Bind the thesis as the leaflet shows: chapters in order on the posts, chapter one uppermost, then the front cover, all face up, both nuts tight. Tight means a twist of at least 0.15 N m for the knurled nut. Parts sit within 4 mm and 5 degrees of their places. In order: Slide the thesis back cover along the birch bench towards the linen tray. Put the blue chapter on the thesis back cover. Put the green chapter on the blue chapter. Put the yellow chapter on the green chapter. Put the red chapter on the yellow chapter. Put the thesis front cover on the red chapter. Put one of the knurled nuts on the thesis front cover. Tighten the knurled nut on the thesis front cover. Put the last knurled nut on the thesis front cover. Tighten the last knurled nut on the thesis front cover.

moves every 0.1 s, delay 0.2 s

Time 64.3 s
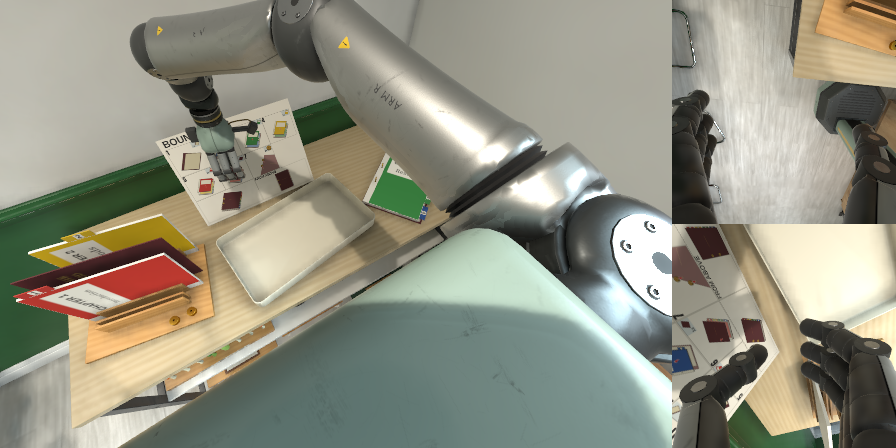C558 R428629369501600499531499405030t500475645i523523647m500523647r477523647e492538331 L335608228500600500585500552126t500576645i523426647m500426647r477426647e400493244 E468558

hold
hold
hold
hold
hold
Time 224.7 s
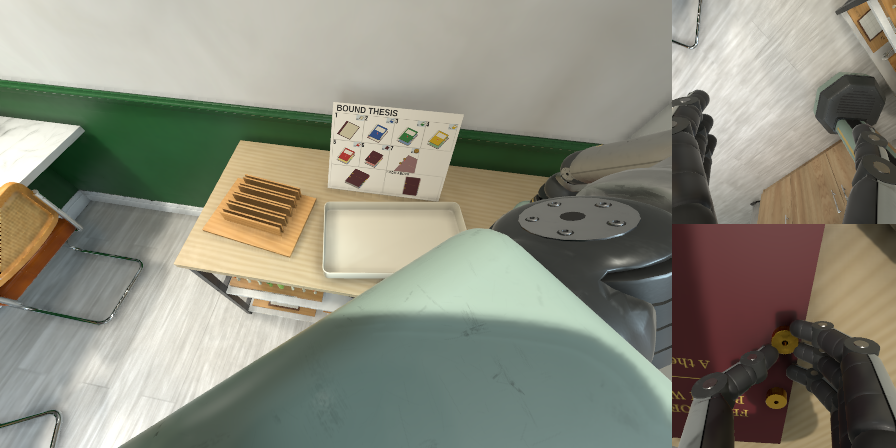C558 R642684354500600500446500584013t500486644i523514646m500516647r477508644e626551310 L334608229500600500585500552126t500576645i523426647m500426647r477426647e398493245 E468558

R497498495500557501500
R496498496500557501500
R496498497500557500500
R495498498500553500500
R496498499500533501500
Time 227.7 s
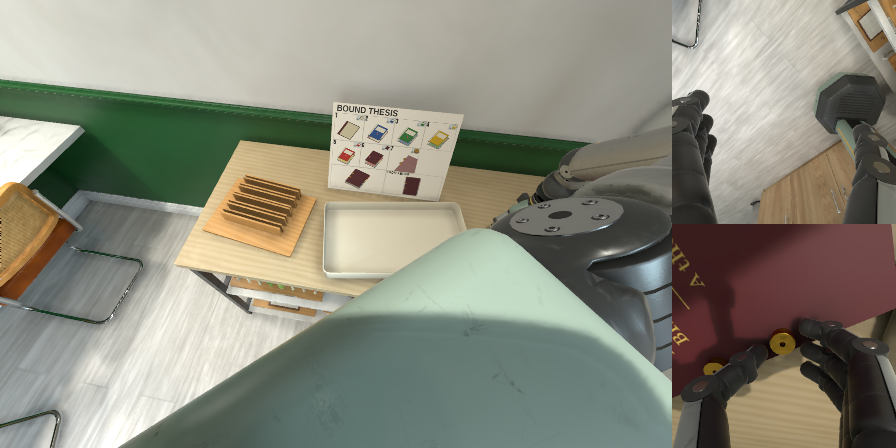C558 R640683354500600500405500469030t500475645i523522647m500523647r477523646e626549310 L334608229500600500585500552126t500576645i523426647m500426647r477426647e398493245 E468558

R498499496500443499500
R499498496500443500500
R499499496500443500500
R500499496501442500500
R500499496501442500500e500499500
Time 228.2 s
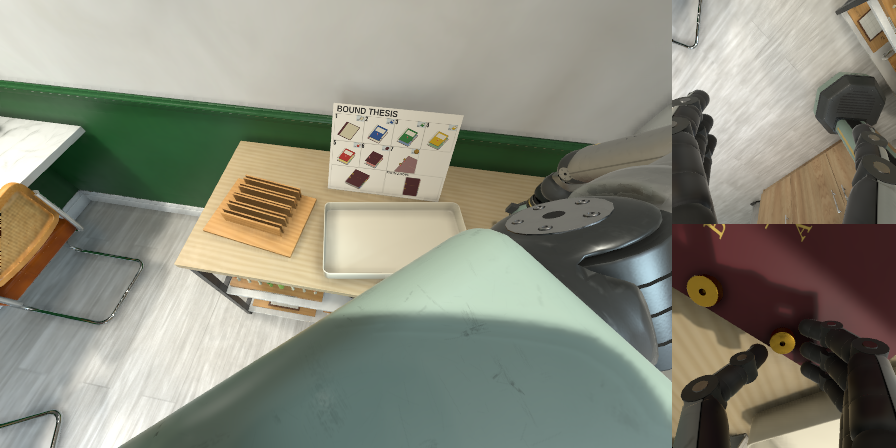C558 R639683353500600500484500401030t500475645i523522647m500523647r477523646e626548311 L334609229500600500585500552126t500576645i523426647m500426647r477426647e398493245 E468558

R501499496501442500500e500500500
R501500497501443500500e500500500
R502502497500443499500
R502503497500443499500
R502502498500446500500
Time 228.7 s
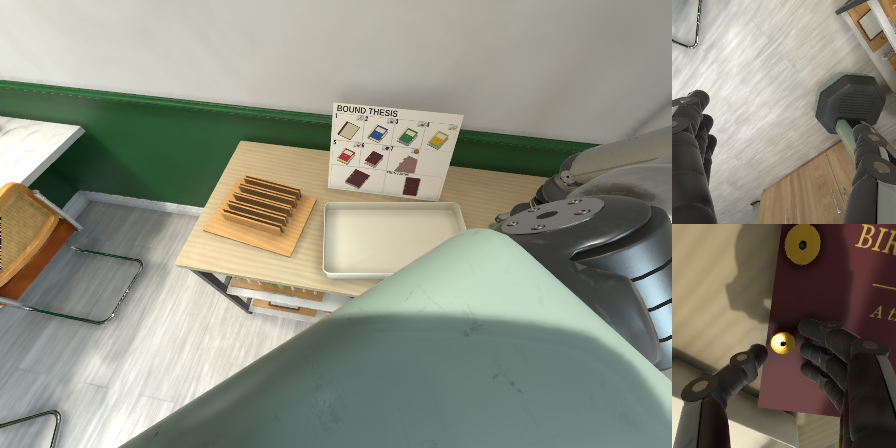C558 R639683352500600500574501432030t500475645i523522647m500523647r477523646e626547311 L334608229500600500585500552126t500576645i523426647m500426647r477426647e398493245 E468558

R501501499501467500500
R500500498501488500500
R500499498500498500500
R500499499
hold
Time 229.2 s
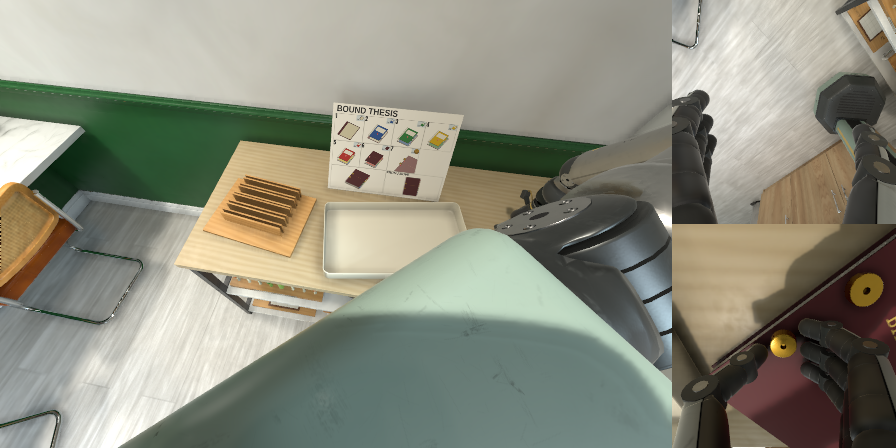C558 R640684351500600500599500489030t500475645i523522647m500523647r477523646e625547312 L334608229500600500585500552126t500576645i523426647m500426647r477426647e398493245 E468558

Rt500503500i500497500m500498500r500499500
R498499499500501500500t500506500i500494500m500495500r500496500
R498499500500503500500m500495500
R499499500500504500500t500506500i500494500m500495500r500496500
R498500499500506500500t500505500m500499500r500496501
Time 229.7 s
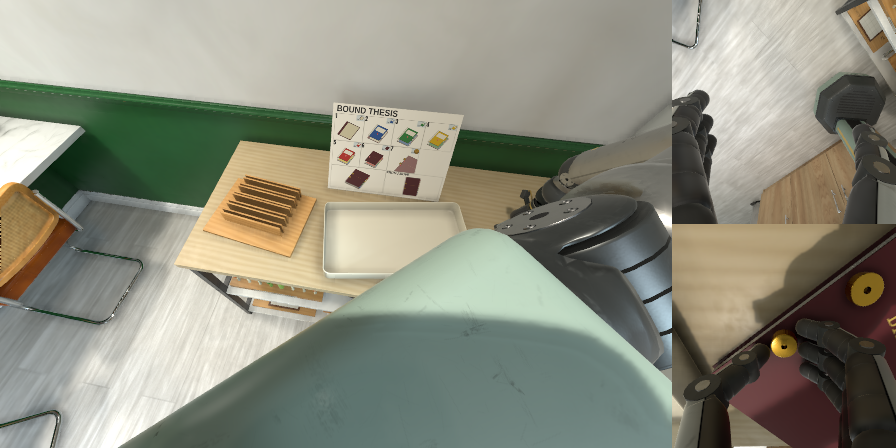C558 R640684351500600500599500487023t500479645i523518647m500520647r477520646e625548312 L334608229500600500585500552126t500576645i523426647m500426647r477426647e398493245 E468558

R498500499500515500500t500501499r500496500
R498500500500526500500t500502499m500498499r500500499
R498500501500539500500t500507497i500497498m500494498r500498498
R498500501500550500500t500513495i500494497m500491497r500496498
R498500501500554500500t500516494i500492497m500489497r500493498
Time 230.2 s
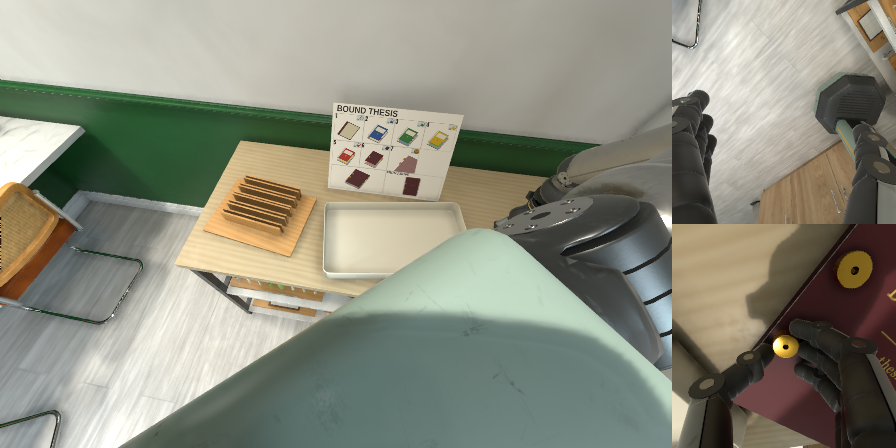C558 R639684352500600500586500449019t500483645i523513647m500520647r477516646e625548312 L334608229500600500585500552126t500576645i523426647m500426647r477426647e398493245 E468558

R499500501500554500500m500488497r500495499
R500500501500554500500m500488496
R500500501500556500500m500487496
R501500500501555500500
R501500500501555500500e502504497
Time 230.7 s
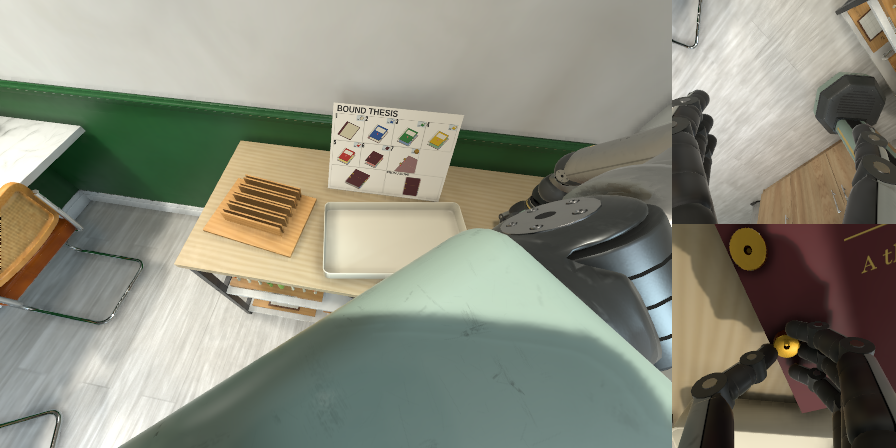C558 R639685353500600500511500401017t500485644i523511645m500520647r477510644e625549312 L334608229500600500585500552126t500576645i523426647m500426647r477426647e398493245 E468558

R501500500500555501500
R501500500500555501500
R502500499500556500500
R501500499500555500500
R501500498500555500500
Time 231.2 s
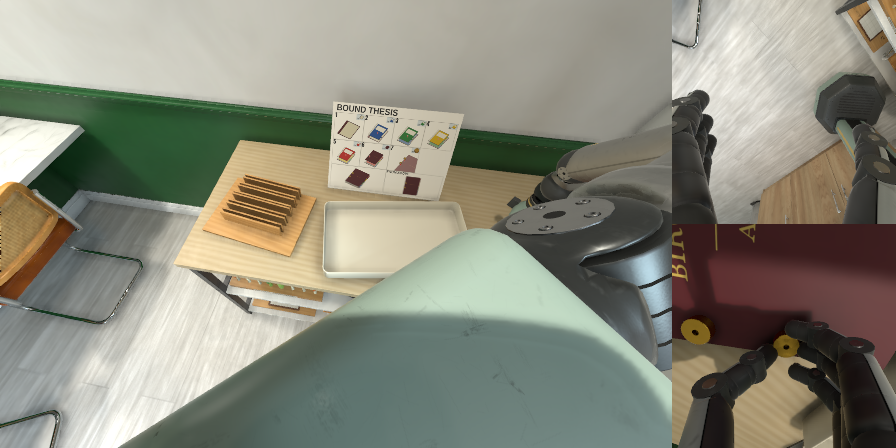C558 R640684355500600500419500441017t500485644i523510645m500519646r477510644e625549311 L334607229500600500585500552126t500576645i523426647m500426647r477426647e398493245 E468558

R501500498500555501500
R501500498500555501500
R501500497500555500500
R500499497500555500500
R500499497500555500500
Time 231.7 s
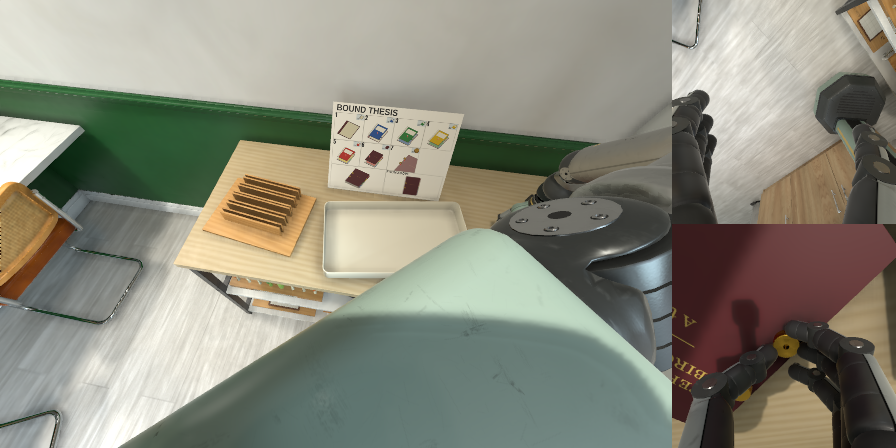C558 R641684354500600500409500541017t500485644i523510645m500519646r477510644e626550311 L334608229500600500585500552126t500576645i523426647m500426647r477426647e398493245 E468558

R499499497500554501500e503503495 Le499500500
R499499497500555501500
R499499498500556500500
R498498498500556500500
R498498498500555500500
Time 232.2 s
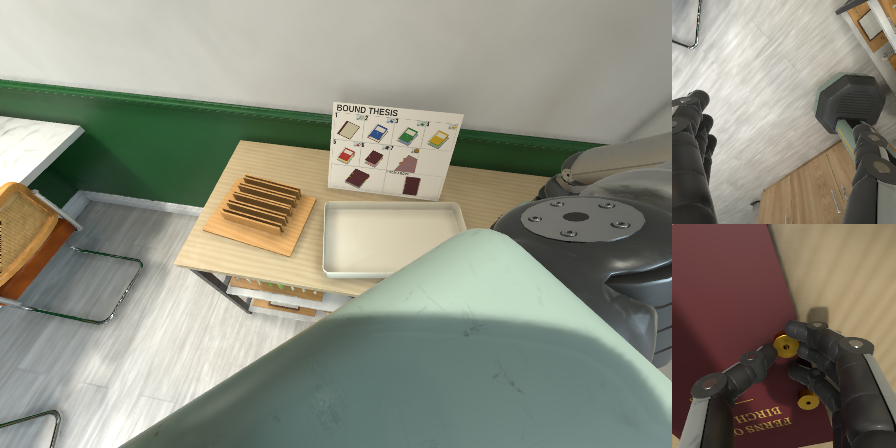C558 R641684353500600500500500600017t500485644i523510645m500519647r477510644e627551309 L334608229500600500585500552126t500576645i523426647m500426647r477426647e398493245 E468558

R498498499500551500500
R499498500500532500500
hold
hold
R500498501501500500500
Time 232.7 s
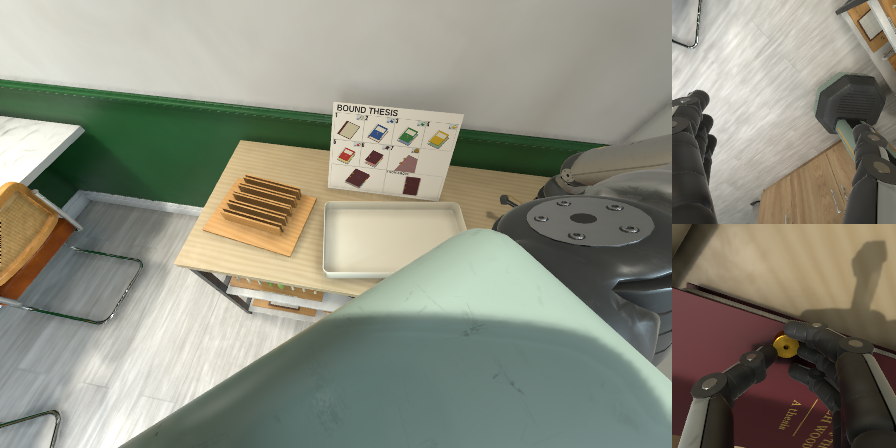C558 R641684352500600500565500576017t500485644i523509645m500520647r477510644e628551308 L334608229500600500585500552126t500576645i523426647m500426647r477426647e398493245 E468558

hold
Rt500510496i500498499m500490497
R501498501501498500500t500503499i500499500m500497499
R501498501501497500500t500499500i500501500m500501500
R501497501500496500500r500501500
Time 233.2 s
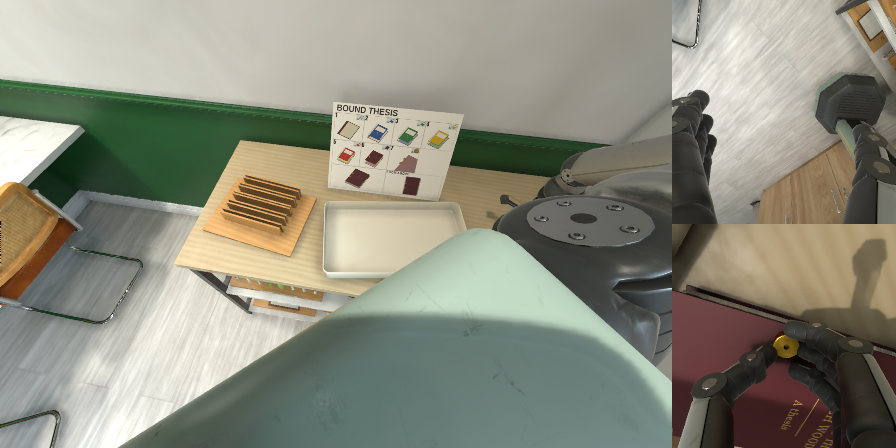C558 R641684352500600500565500576018t500484645i523509645m500520647r477510644e628551307 L334608229500600500585500552126t500576645i523426647m500426647r477426647e398493245 E468558

R501496501500493500500i500501500m500501500r500502500
R501496501501484500500t500500499i500502500m500501500
R502496501501474500500t500499499i500504500m500503500r500504500
R502497501500462500500t500495499i500509500m500505500r500507501
R501498502500453500500t500494500i500509501m500504500r500508502
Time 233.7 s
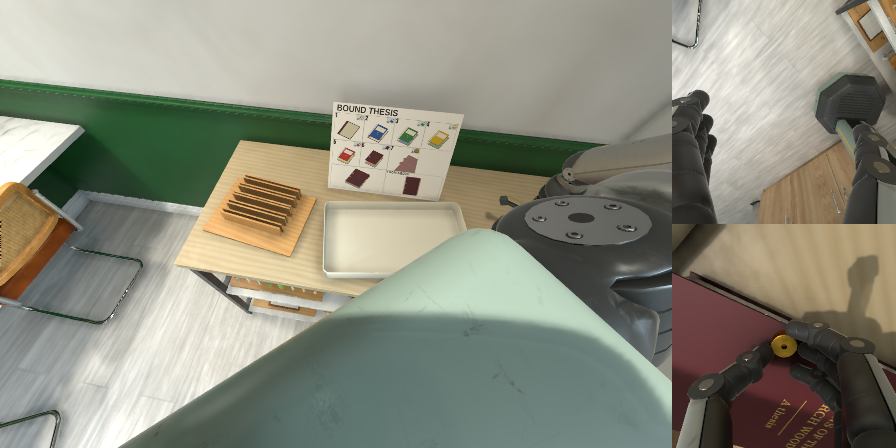C558 R641683353500600501544500590024t500481645i523512645m500522647r477512644e628550307 L334608229500600500585500552126t500576645i523426647m500426647r477426647e398493245 E468558

R499499501500449500500i500508501m500501500r500507502
R499499501501448499500t500498500m500499500
R499499501501448500500m500498500r500503501e500502501
R498499500500448500500
R497499500500448500500
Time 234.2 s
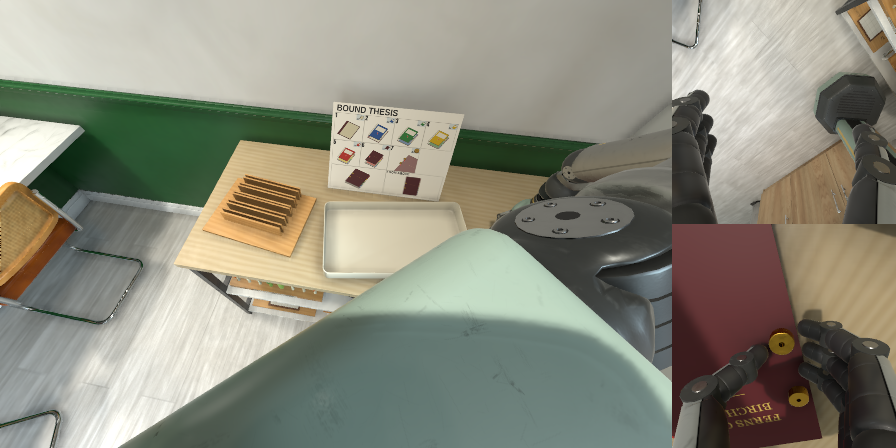C558 R641683354500600501461500592031t500476645i523521646m500524647r477521646e627549309 L334608229500600500585500552126t500576645i523426647m500426647r477426647e398493244 E468558

R498499499500448499500m500499500
R498499500501449500500
R497499499501449500500
R497499499500449500500
R497499498500448499500
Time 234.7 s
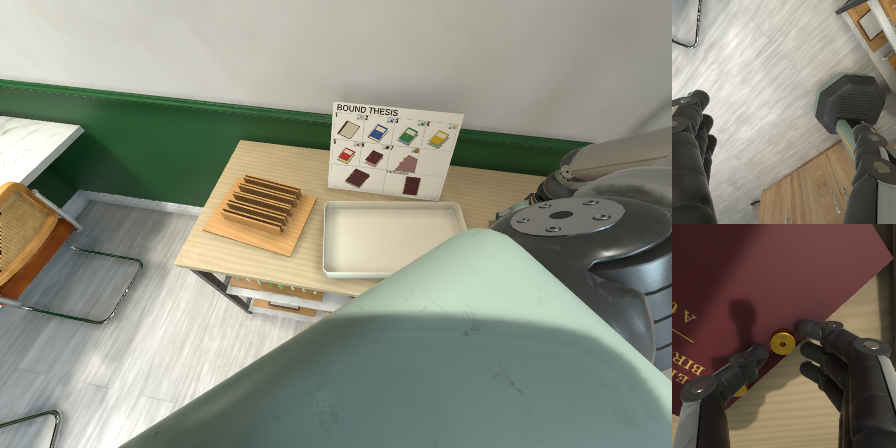C558 R640682354500600501400500509029t500476645i523522646m500523647r477522647e626549310 L334608229500600500585500552126t500576645i523426647m500426647r477426647e398493244 E468558

R498499498501448499500
R498499497501449500500
R498500497500449500500e501502500
R498502497500448500500
R498503498501448500500
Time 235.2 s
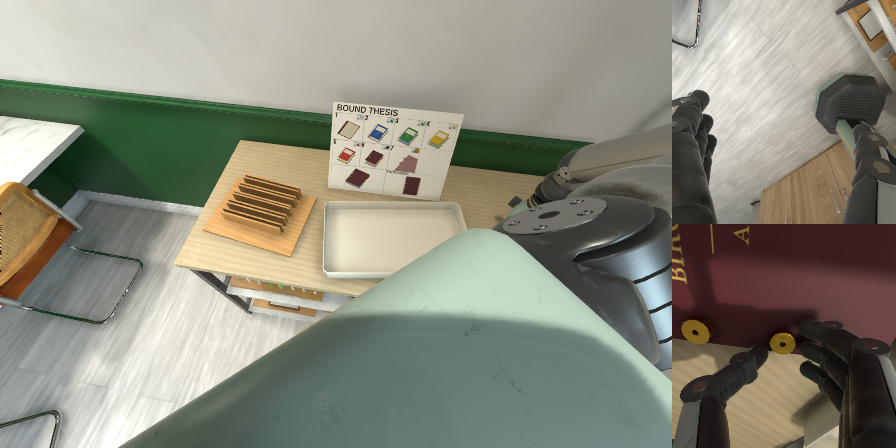C558 R639683353500600500438500422029t500476645i523522646m500523647r477522647e626549311 L334608229500600500585500552126t500576645i523426647m500426647r477426647e398493245 E468558

R500503495500452499500
R500500497500470500500
R500500498r500501500
hold
hold
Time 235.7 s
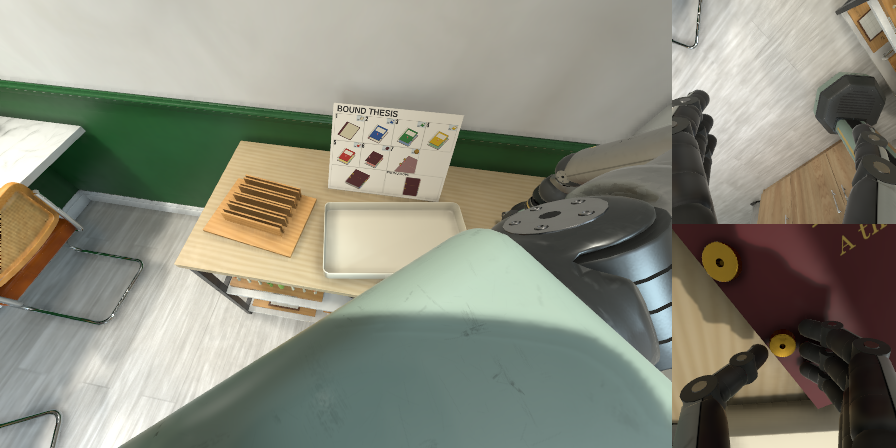C558 R639685353500600500500500400029t500476645i523522646m500522646r477522647e626549312 L334609229500600500585500552126t500576645i523426647m500426647r477426647e398493245 E468558

R501500500501501500500t500503500i500498500m500497500r500496500
R501500501501503500500t500506500i500494500m500493500r500493500
R501500501500504500500t500509500i500491500m500490500
R500500502500507500500t500504500i500496500m500495500r500495500
R500501502501516500500t500499500i500496500m500500499r500495500
R500501502501526500500t500504498i500499499m500496498r500498499
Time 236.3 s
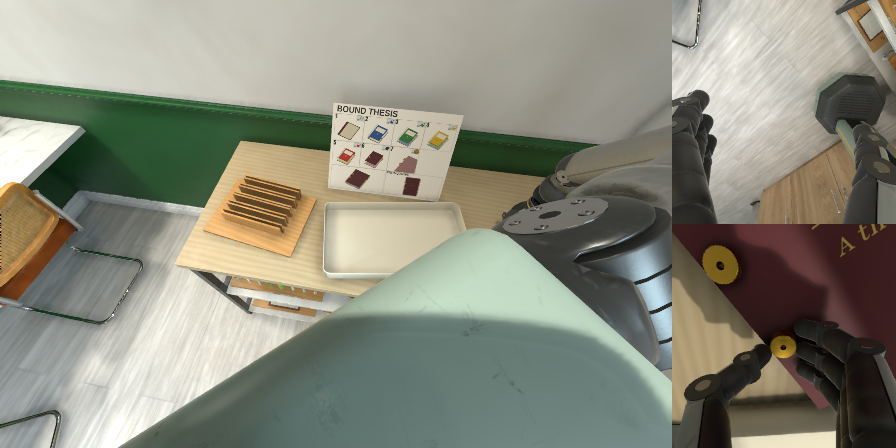C558 R639685353500600500497500400020t500480645i523517646m500518647r477517647e625549312 L334609229500600500585500552126t500576645i523426647m500426647r477426647e398493245 E468558

R501501503500539500500t500515494i500494498m500490497r500494497
R503501503500550500500t500524489i500490496m500485495r500490495
R503501502500555500500t500524489i500490496m500483495r500490496
R503501500500556500500t500521490m500480494
R503501499500556500500i500495498m500478493
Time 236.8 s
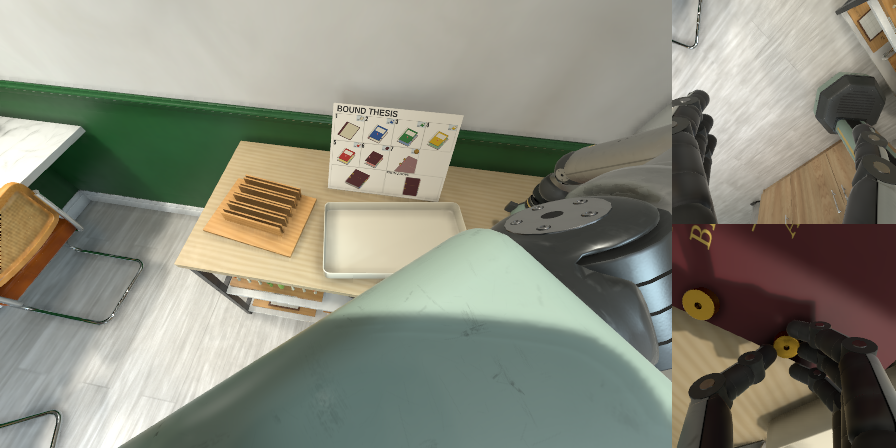C558 R640685355500600500434500425017t500486643i523509644m500521647r477507643e625550312 L334609229500600500585500552126t500576645i523426647m500426647r477426647e398493245 E468558

R502501499500556500500i500496499m500476492r500498500
R501501498500556500500m500475491
R501501498500556500500
R501501497500556500500e503504496
R500501497500554500500
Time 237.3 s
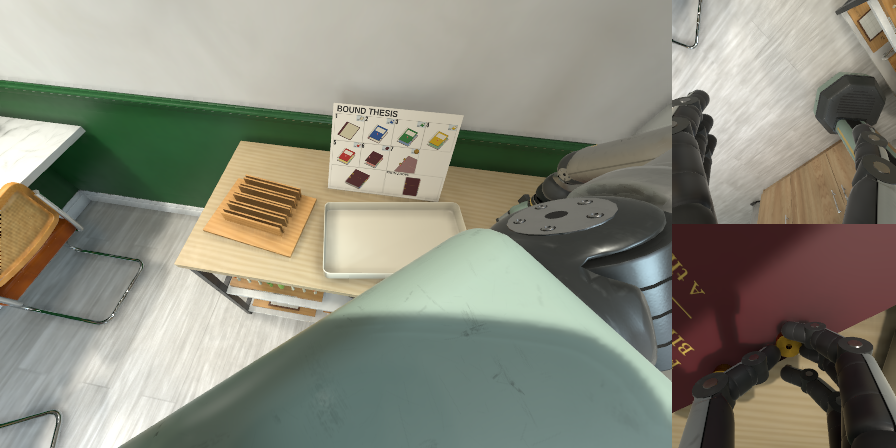C558 R642685354500600500402500519016t500488643i523507643m500522647r477502642e626551312 L334609229500600500585500552126t500576645i523426647m500426647r477426647e398493245 E468558

R499501498501542500500i500500501m500473490
R499502499501528500500t500513494i500503502m500472489
R499503500500518501500t500513494i500499500m500479493
R499503500500511501500
Rt500511495i500501500
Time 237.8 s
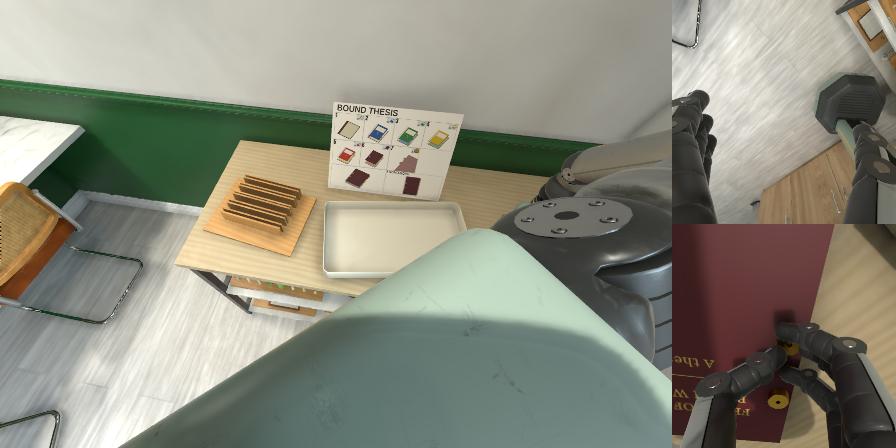C558 R643683353501600500441500581010t500494640i523501642m500522648r477502642e627550310 L334608229500600500585500552126t500576645i523426647m500426647r477426647e399493245 E468558

Rt500510496i500502501m500480494r500501501
Rt500508497
Rt500507497i500503501m500481494r500502501
R498503501500505501500t500505498i500504501m500482495r500502501
R498503501500519501500t500504499i500505502r500503501
R498503500501534501500m500483495
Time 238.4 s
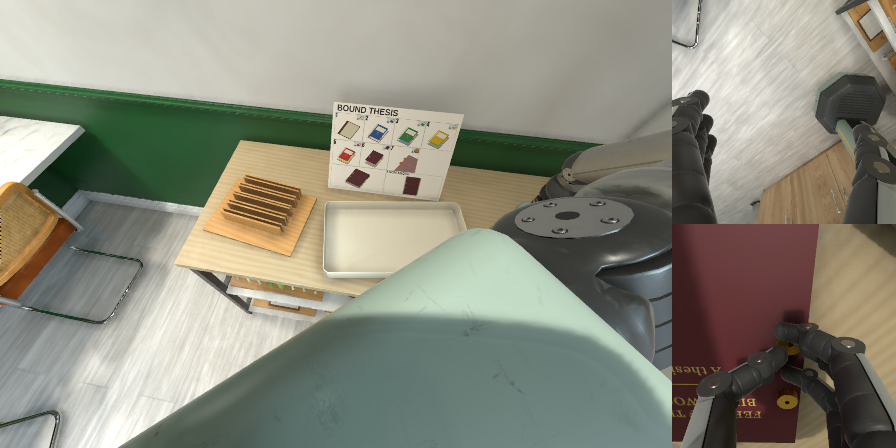C558 R643683353501600500446500584011t500494640i523501642m500523648r477503643e627550310 L334608229500600500585500552126t500576645i523426647m500426647r477426647e399493245 E468558

R498503500501546501500t500503500
R497503500501553501500
R497503501501556501500t500502500
R496504501500554501500i500508503m500484495
R495504501500543501500t500502500i500509504r500501501
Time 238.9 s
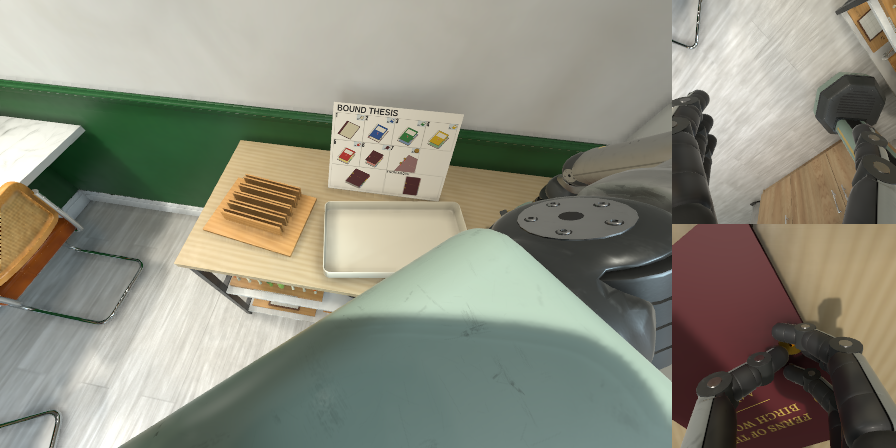C558 R642683352501600500507500600011t500494640i523499641m500522649r477505644e628550309 L334608229500600500585500552126t500576645i523426647m500426647r477426647e399493245 E468558

R494503502501529501500m500489497r500502501
R494503503501518501500t500501500i500510505m500491497
R494503504501510501500t500500501m500493498
Rt500498501i500511505m500495498r500502500
Rt500497502i500511506m500496499r500502501
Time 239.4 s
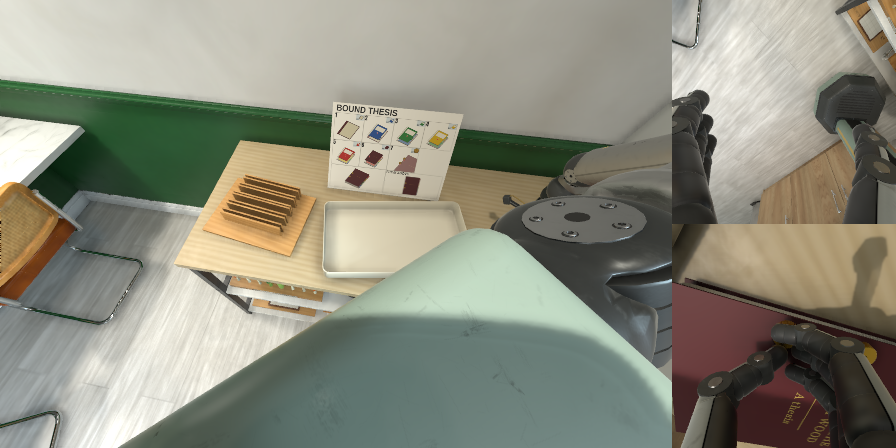C558 R642683351500600500569500573002t500494641i523498640m500514647r477507644e628550308 L334608229500600500585500552126t500576645i523426647m500426647r477426647e398493245 E468558

Rt500496502i500512506r500502501
Rt500496502r500502501
Rt500496502
R495503505t500493503i500514506m500499500r500504501
R496502505500498500500t500487504i500516506m500504500r500509501
R496501505500496500500t500484504i500516506m500508500r500512501
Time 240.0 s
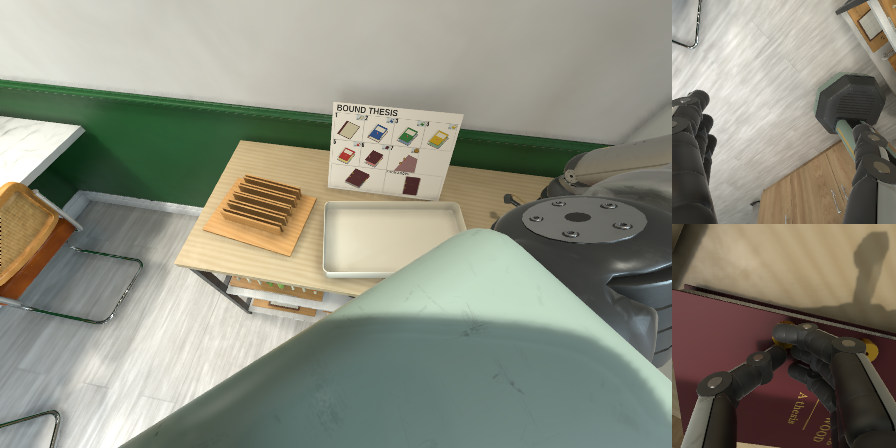C558 R642683351500600500571500571003t500493641i523500640m500514647r477510646e628550308 L334608229500600500585500552126t500576645i523426647m500426647r477426647e398493245 E468558

R497501505501494500500t500486503i500518506m500508500
R499500503501486500500t500489501i500522506m500506500
R501500502500475500500t500495500i500525506m500502500
R502499501500463500500t500499500i500510502
R501497502500454500500i500500499e500502502
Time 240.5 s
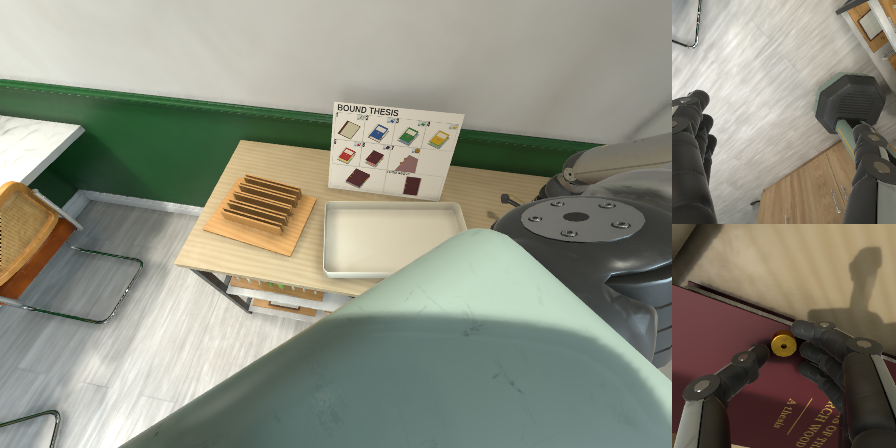C558 R641683352500600500552500586031t500475645i523523647m500523647r477522647e627550308 L334608229500600500585500552126t500576645i523426647m500426647r477426647e398493244 E468558

R500497501500450500500i500496499
R499498501501449500500
R500500500501449500500i500498500
R499500501500450500500
R498499501500450499500
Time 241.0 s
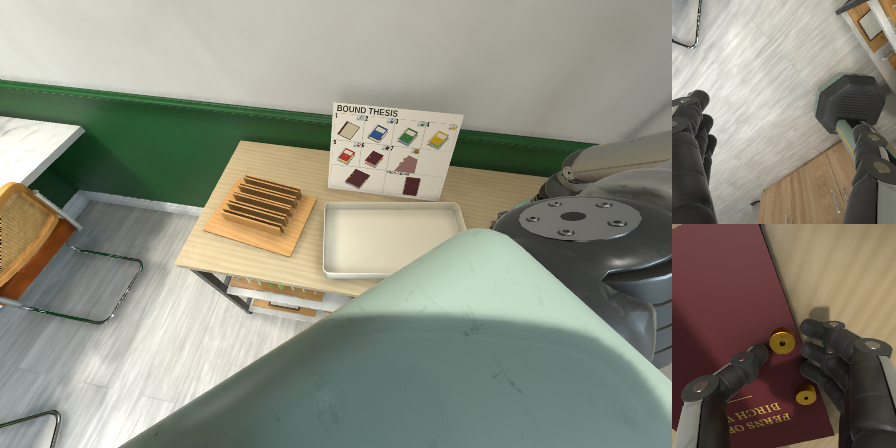C558 R642683354500600500462499593030t500476645i523523647m500523647r477522647e627550309 L334608229500600500585500552126t500576645i523426647m500426647r477426647e398493245 E468558

R497499501501449499500
R497500500501449500500
R497502499500449500500
R497503499500449500500
R498502499500453500500
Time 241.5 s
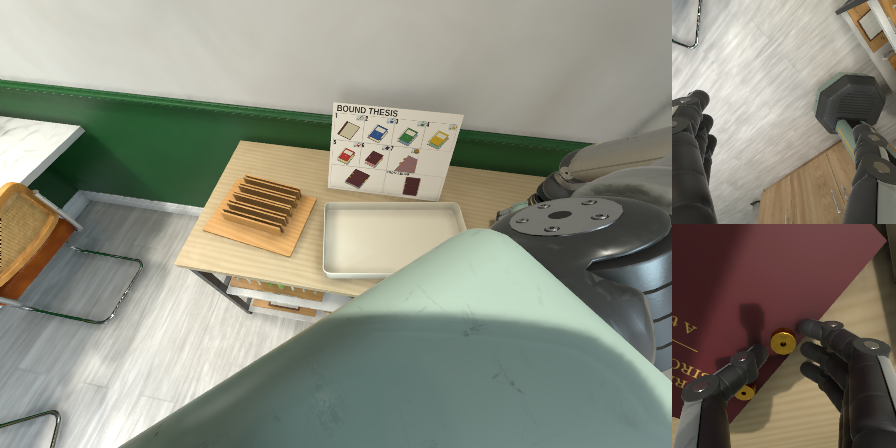C558 R640684354500600500402500522030t500476645i523523647m500523647r477522647e626550311 L334608229500600500585500552126t500576645i523426647m500426647r477426647e398493245 E468558

R499501499500471500500
R499500499501490500500
hold
R500500499500500500500
hold
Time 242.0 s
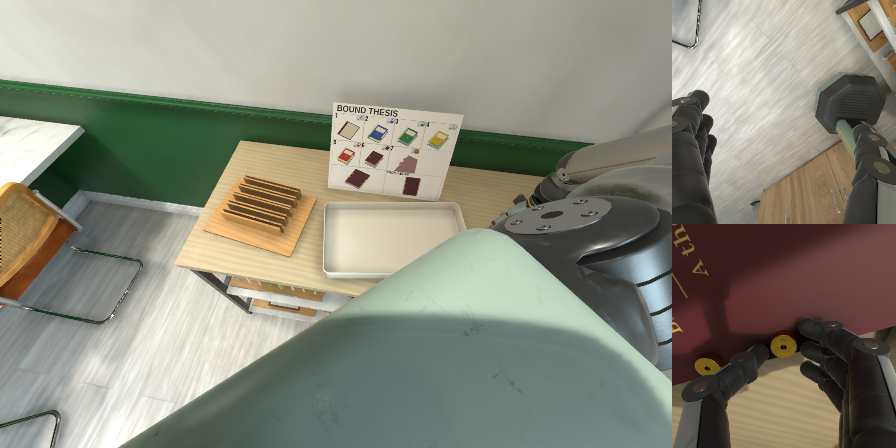C558 R640684355500600501403500477029t500476645i523523647m500523647r477522647e625550312 L334608229500600500585500552126t500576645i523426647m500426647r477426647e398493245 E468558

Rt500499500
Rt500502500i500498500m500498500r500498500
R500500499500502500500t500506500i500495500m500494500r500494500
R500500499500503500500i500492500m500491500r500495500
R500501499500504500500t500506500i500495500m500494500r500495500
R501501499500506500500t500506500i500495500m500500499r500495500
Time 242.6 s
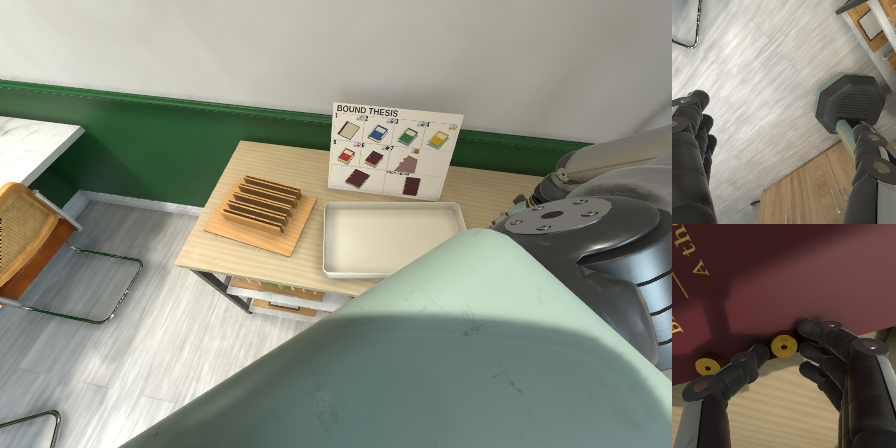C558 R640684355500600500403500478026t500477645i523521647m500521647r477520647e625550312 L334608229500600500585500552126t500576645i523426647m500426647r477426647e398493245 E468558

R503501499500515500500t500502499i500499500m500498499r500499500
R503501499500526501500t500510496i500495498m500492497r500496498
R503501497500539501500t500518491i500491496m500485495r500492496
R504501496500549500500t500523488i500488495m500482494r500488495
R503500494499553500500r500491497e503504497
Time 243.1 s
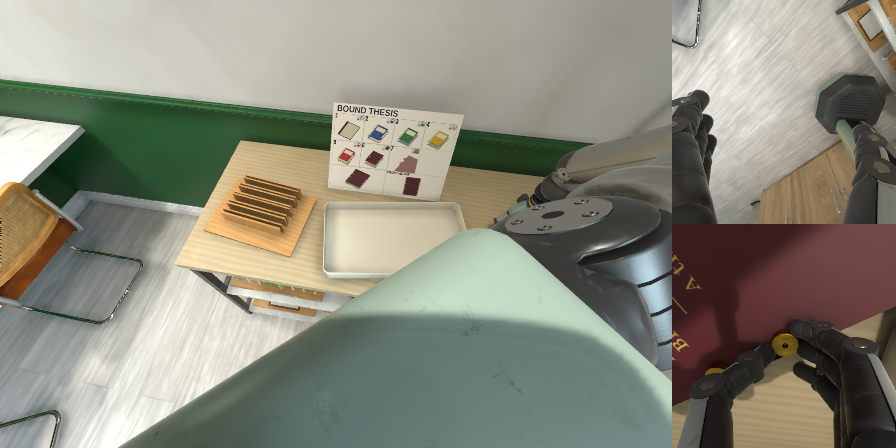C558 R641684355500600500400500508017t500484644i523513646m500518647r477513646e625550312 L334608229500600500585500552126t500576645i523426647m500426647r477426647e398493245 E468558

R501500495500553500500m500481494
R500501496500553500500t500519491i500493497m500477491
R499502497500553500500t500514494m500476491r500501500
R499503497500554500500t500513495i500494498m500481494r500500501
R498503497500552501500
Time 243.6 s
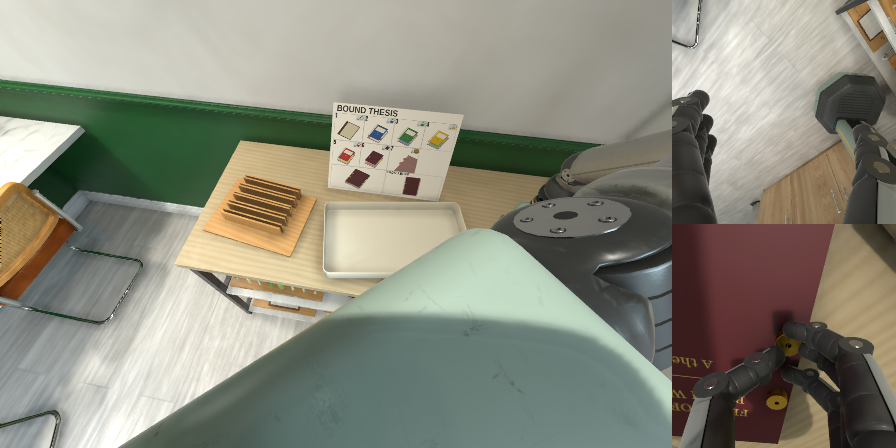C558 R642684353500600500451500587011t500493640i523507644m500521648r477503642e627550310 L334608229500600500585500552126t500576645i523426647m500426647r477426647e398493245 E468558

R499503498500542501500t500514493m500480493r500499499
R499504499500530501500
R499504500501519501500t500512494i500495497m500481493r500500499
R500504500501512500500t500511495i500496498m500481494r500502501
R500504501500507500500
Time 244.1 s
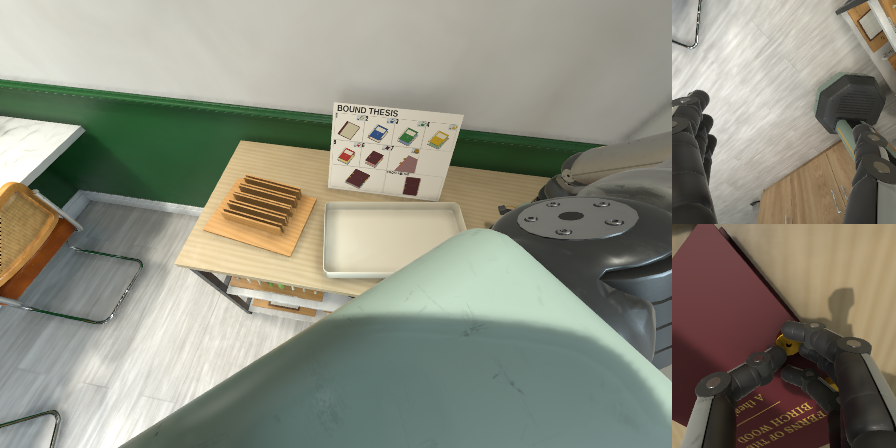C558 R642684352500600500518500598011t500493640i523507644m500521648r477503642e627550309 L334608229500600500585500552126t500576645i523426647m500426647r477426647e399493245 E468558

Rt500510495
hold
hold
R500503501t500507497i500499499m500484495r500503501
R501502501t500494501i500510501m500495497r500513503
Rt500478504i500517502m500507498r500524504
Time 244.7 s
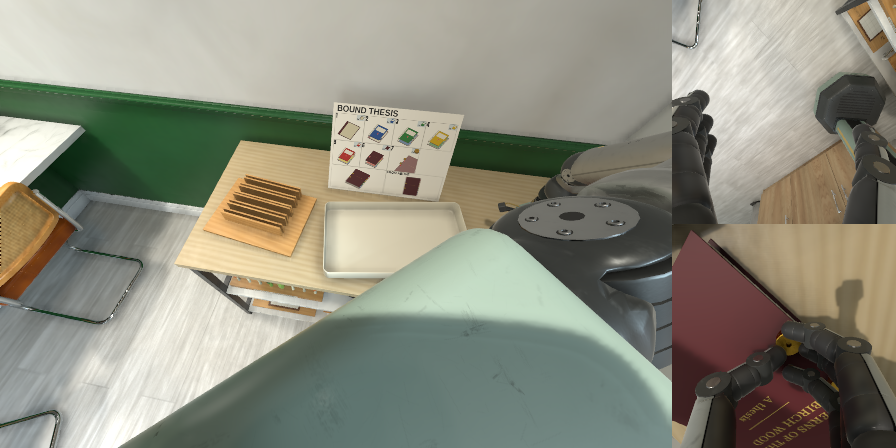C558 R642684352500600499527501596011t500493640i523507644m500521648r477504642e627550309 L334608229500600500585500552126t500576645i523426647m500426647r477426647e399493245 E468558

R502500502t500475505i500524503m500511499r500525503
R502499501t500470505i500526504m500512500
R502498500501501500500t500482502i500514501m500507500
R501493499501498500500t500493500i500506500
R501489499500493500500i500501500
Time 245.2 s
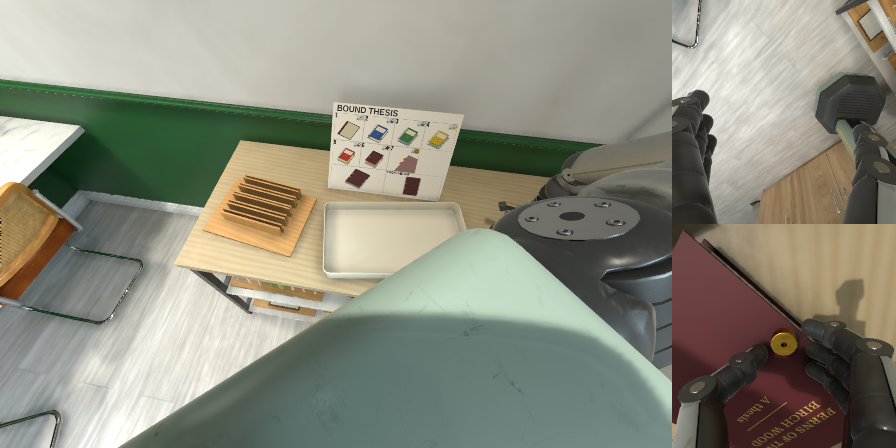C558 R642684352500600500528500596041t500472645i523528647m500530647r477530647e627550309 L334608229500600500585500552126t500576645i523426647m500426647r477426647e398493244 E468558

R500483499500482500500t500501500
R499479498500471500500e505488488
R495475493500464500500e506484484
R488472487500461500500e506478480
R479468478500464500500
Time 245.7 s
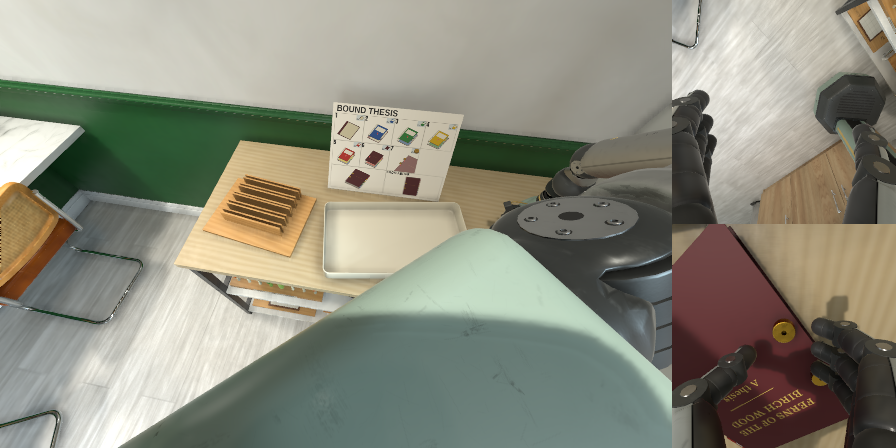C558 R642676352500600500495500600051t500465645i523533647m500533647r477533646e629544303 L334608229500600500585500552126t500576645i523426647m500426647r477426647e398493244 E468558

R470465470500468500500
R466464466500470500500
R466465467500472500500
R473472473500477500500
R481480481500483501500
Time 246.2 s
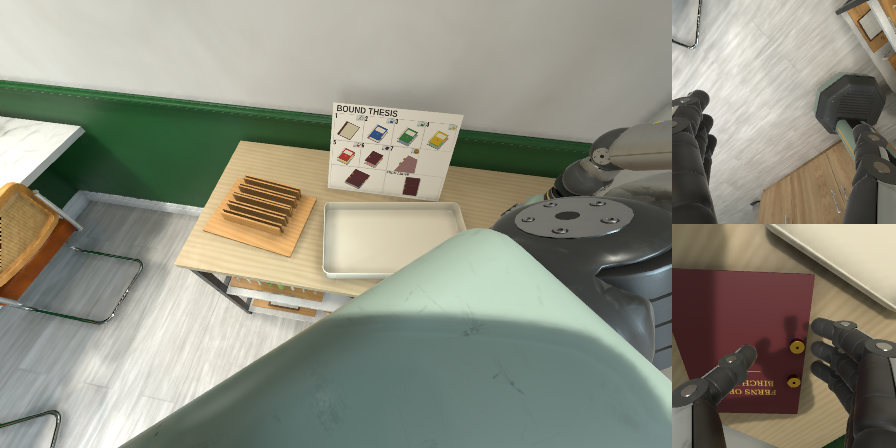C558 R628658339501600501436500577050t500465645i523533647m500533647r477533646e631526288 L334608229500600500585500552126t500576645i523426647m500426647r477426647e398493245 E468558

R491491490500492501500
R498497497
R500500499
hold
hold
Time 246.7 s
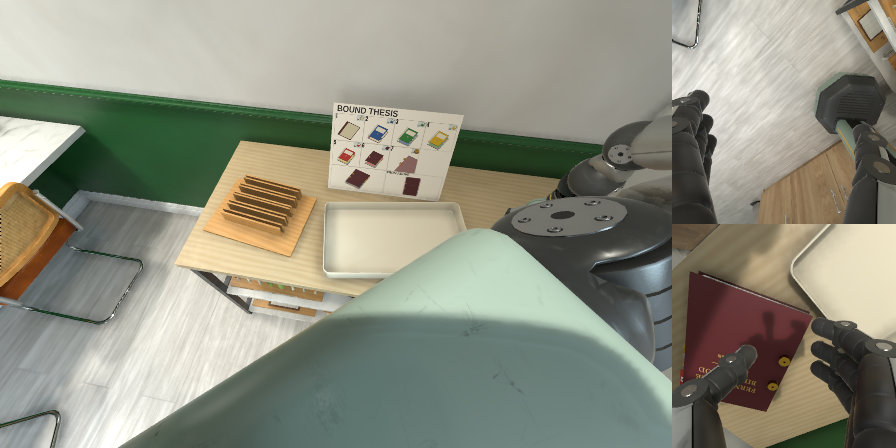C558 R621650332500600501421500562050t500465645i523533647m500533647r477533646e630521283 L334608229500600500585500552126t500576645i523426647m500426647r477426647e398493245 E468558

hold
hold
hold
hold
hold
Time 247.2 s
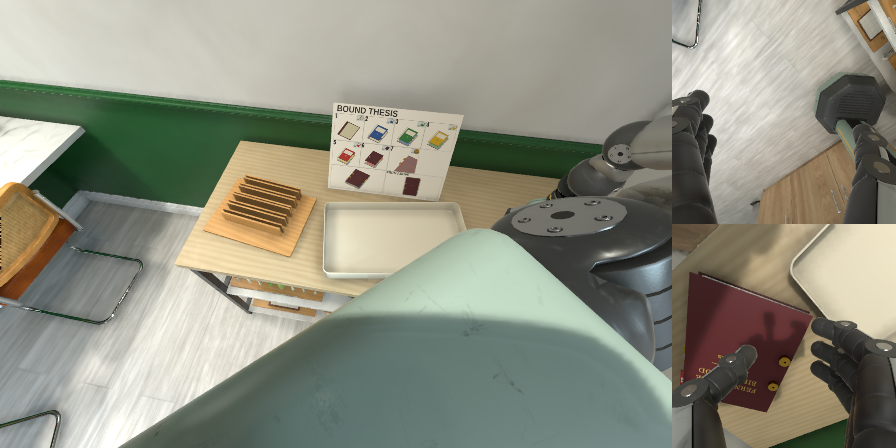C558 R621651332500600501422500562050t500465645i523533647m500533647r477533646e630521283 L334608229500600500585500552126t500576645i523426647m500426647r477426647e398493245 E468558

hold
hold
hold
